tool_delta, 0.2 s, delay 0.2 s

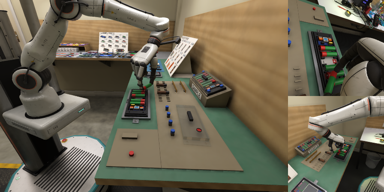R 15 255 627, 2 100 1, -66 1 -75, 38, tips 21 25 177, 22 105 178, 9 64 89, -14 60 80, -31 60 72. Base. Camera 1143, 0 46 89, 100 -1 0

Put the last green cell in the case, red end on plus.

R511547501499499558485t501516498i502485497m500500500r500500500l501500500 B500500500
